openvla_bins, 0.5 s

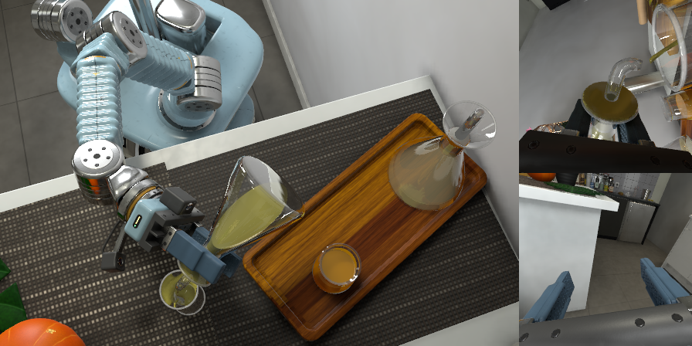R -675 -291 1021, -4 99 -16, -93 -9 -36, 94. L -48 116 642, 78 52 -35, 41 1 91, 34. Camera 1788, 0 -34 -94

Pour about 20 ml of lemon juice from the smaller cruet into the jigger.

128 128 128 128 128 128 255 129 127 128 128 128 128 66
